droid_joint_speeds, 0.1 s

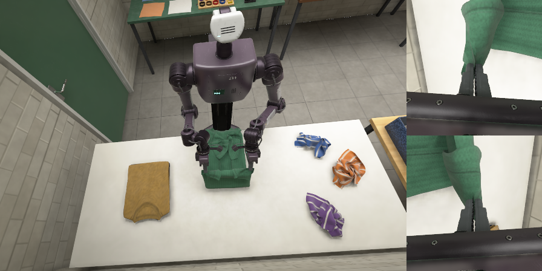R joints 1 -2 -4 123 -69 -94 -19, 474 -132 986, 53 0 -85, 85 0 53, 2. L joints 2 20 -31 125 8 -90 -62, 473 115 981, 52 0 -85, -85 0 -52, 2. Torso joints 805. Base. Camera 782 -66 2014, -45 -6 -89, 3 100 -9

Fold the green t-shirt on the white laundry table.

[-0.02, -0.04, 0.03, 0.02, -0.06, -0.02, 0.02, 0.98, -0.01, 0.03, -0.03, 0.01, 0.01, 0.01, 0.03, 0.99, 0.092, 0.000, 0.000, 0.00]
